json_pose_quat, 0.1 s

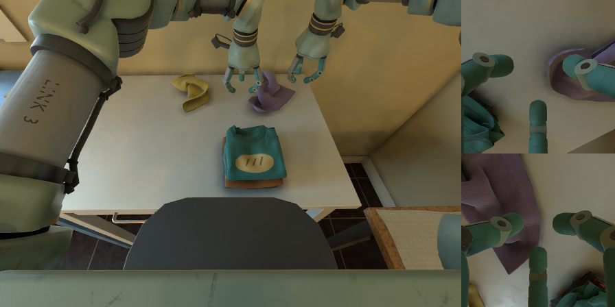R 653 -227 940, 18 0 -98, -98 0 -18, 31, tips 0 -24 146, 20 12 146, -20 12 146. L 628 -39 925, 17 0 -98, 98 0 17, 50, tips 0 33 146, 28 -16 146, -28 -16 147. Base. Head 0 54. Camera 100 -2 1286, 58 0 -82, 0 -100 0
{"right": {"position": [0.653, -0.227, 0.940], "rotation": [0.063, -0.703, 0.706, -0.062], "gripper": 0.031, "thumb": [0.000, -0.024, 0.146], "index": [0.020, 0.012, 0.146], "middle": [-0.020, 0.012, 0.146]}, "left": {"position": [0.628, -0.039, 0.925], "rotation": [0.063, 0.704, 0.705, 0.060], "gripper": 0.050, "thumb": [0.000, 0.033, 0.146], "index": [0.028, -0.016, 0.146], "middle": [-0.028, -0.016, 0.147]}, "base": [0.000, 0.000, 0.000], "head": [-0.001, 0.950]}

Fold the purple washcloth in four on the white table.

{"right": {"gripper": 0.032, "thumb": [0.000, -0.024, 0.147], "index": [0.021, 0.012, 0.146], "middle": [-0.021, 0.012, 0.147]}, "left": {"position": [0.628, -0.038, 0.923], "rotation": [0.066, 0.710, 0.698, 0.062], "gripper": 0.049, "index": [0.027, -0.015, 0.147], "middle": [-0.027, -0.015, 0.147]}, "head": [-0.001, 0.947]}
